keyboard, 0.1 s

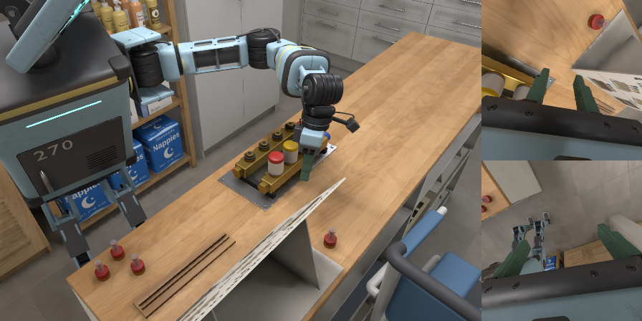R -647 419 370, 0 100 0, -80 0 -59, 110. L 142 623 680, -11 97 -21, -29 -24 -93, 40. Base. Camera 763, -2 65 76, 100 3 0

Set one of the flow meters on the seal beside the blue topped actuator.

L> d5 f2 s5 q4 j1
